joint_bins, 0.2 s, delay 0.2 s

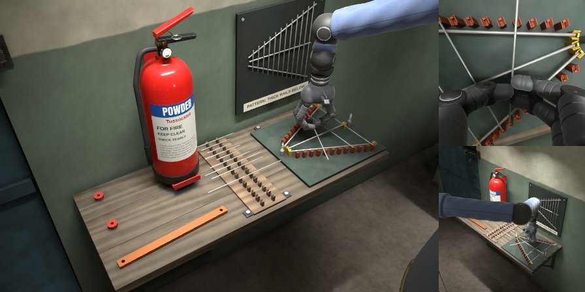R joints 80 94 -104 92 -66 0 60, 451 -852 67, -1 1 -100, 89 47 0, 0, tips 0 -9 159, 15 8 160, -15 8 160. Torso joints 728. Base. Camera 289 333 925, 31 -71 -63, -92 -39 -2

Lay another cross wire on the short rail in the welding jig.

124 127 129 115 131 134 90 0 128 128 128 128 128 128 128 128 128 128 128 128 128
